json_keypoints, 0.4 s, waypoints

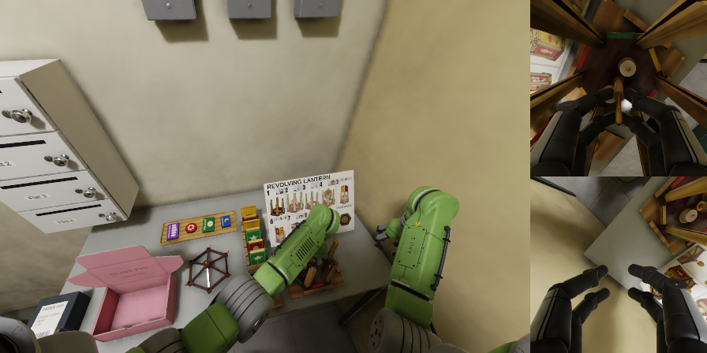R 460 -412 226, 13 -7 -99, 49 87 0, 26, tips 18 -21 146, 18 21 147, -18 21 147, -18 -21 147. L 467 -166 108, 1 0 -100, -72 -70 0, 9, tips 19 12 146, 18 -13 146, -18 -7 144, -18 5 144. Base. Camera 117 -1 841, 74 2 -67, 2 -100 0
{"right": {"points": [444.5, -403.6, 344.3, 448.3, -431.6, 225.4, 470.7, -391.7, 225.6], "thumb": [18.4, -21.0, 146.5], "index": [18.4, 20.8, 146.7], "middle": [-18.4, 20.8, 146.7], "ring": [-18.4, -20.8, 146.7]}, "left": {"points": [465.9, -165.4, 227.6, 456.4, -175.9, 107.6, 477.5, -155.5, 107.7], "thumb": [18.6, 12.3, 146.4], "index": [18.4, -13.1, 146.5], "middle": [-18.4, -7.3, 143.9], "ring": [-18.4, 5.5, 144.0]}, "base": [0.0, 0.0, 0.000]}

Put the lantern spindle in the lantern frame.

{"right": {"points": [444.8, -403.7, 344.1, 448.5, -431.8, 225.3, 471.0, -391.6, 225.4], "thumb": [18.4, -21.4, 147.0], "index": [18.4, 21.4, 146.7], "middle": [-18.4, 21.4, 146.7], "ring": [-18.4, -21.4, 146.7]}, "left": {"points": [466.1, -164.5, 212.8, 460.1, -171.9, 92.7, 474.4, -158.0, 92.8], "thumb": [18.5, 4.6, 143.5], "index": [18.4, -2.2, 142.5], "middle": [-18.4, -2.7, 142.0], "ring": [-18.4, 1.3, 142.1]}, "base": [0.1, 0.0, 0.000]}
